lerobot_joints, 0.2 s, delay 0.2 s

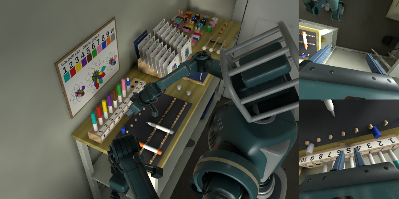R joints 78 30 -88 100 -133 77 -106, 556 -91 66, 54 0 -84, 0 100 1, 28. L joints 8 111 14 127 120 -95 39, 295 343 259, 0 0 -100, 0 100 0, 110. Torso joints 346. Base. Camera 61 661 1022, 33 -63 -70, -88 -47 0
{"right_j1.pos": 77.6, "right_j2.pos": 30.0, "right_j3.pos": -87.7, "right_j4.pos": 100.0, "right_j5.pos": -132.6, "right_j6.pos": 77.4, "right_j7.pos": -105.6, "right_grip.pos": 26, "left_j1.pos": 8.4, "left_j2.pos": 111.2, "left_j3.pos": 14.0, "left_j4.pos": 126.6, "left_j5.pos": 120.4, "left_j6.pos": -94.6, "left_j7.pos": 39.0, "left_grip.pos": 100, "t1.pos": 345.6, "forward.pos": 0.0, "left.pos": 0.0, "turn_left.pos": 0.0}

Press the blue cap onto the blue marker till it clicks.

{"right_j1.pos": 78.4, "right_j2.pos": 12.1, "right_j3.pos": -88.2, "right_j4.pos": 87.0, "right_j5.pos": -131.0, "right_j6.pos": 81.0, "right_j7.pos": -102.1, "right_grip.pos": 26, "left_j1.pos": 8.4, "left_j2.pos": 111.2, "left_j3.pos": 14.0, "left_j4.pos": 126.6, "left_j5.pos": 120.4, "left_j6.pos": -94.6, "left_j7.pos": 39.0, "left_grip.pos": 100, "t1.pos": 345.6, "forward.pos": -0.2, "left.pos": -0.2, "turn_left.pos": 0.0}
